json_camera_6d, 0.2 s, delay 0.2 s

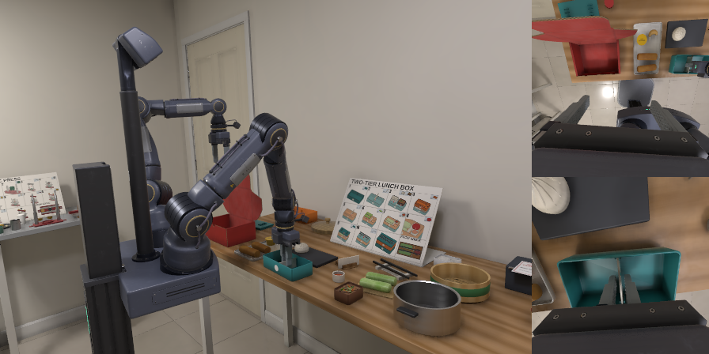R 75 306 1347, 5 99 16, 56 11 -82, 15. L -188 -70 1566, 5 99 16, 50 11 -86, 110. Base. Camera 559, -5 -99 -16
{"right": {"position": [0.075, 0.306, 1.347], "rotation": [0.825, -0.136, 0.549, 0.562, 0.105, -0.820], "gripper": 0.015}, "left": {"position": [-0.188, -0.070, 1.566], "rotation": [0.862, -0.123, 0.492, 0.504, 0.113, -0.856], "gripper": 0.110}, "base": [0.000, 0.000, 0.000]}

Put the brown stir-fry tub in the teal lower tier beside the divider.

{"right": {"position": [0.074, 0.269, 1.340], "rotation": [0.825, -0.136, 0.549, 0.563, 0.106, -0.820], "gripper": 0.015}, "left": {"position": [-0.189, -0.070, 1.566], "rotation": [0.862, -0.124, 0.491, 0.504, 0.113, -0.856], "gripper": 0.110}, "base": [0.000, 0.000, 0.000]}
